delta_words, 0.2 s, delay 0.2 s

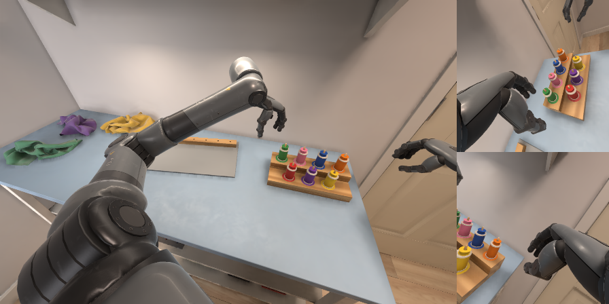R 526 368 396, -18 87 47, 7 -46 88, 23, tips 17 27 123, 25 66 125, 6 66 125, -14 67 121. L 141 337 521, 1 100 1, -85 2 -53, 62, tips 17 -8 124, 27 -86 125, 6 -86 125, -13 -40 67. Base. Head 41 40. Camera 548, 0 64 77, 100 0 0

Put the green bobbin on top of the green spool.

R right 0 open 1t500500500i500500500m500500500r499500500 L left 55 up 15 near 14 tipaway 0 open 2t500501500i500499500m500500500r500500500 B500500500 E500500
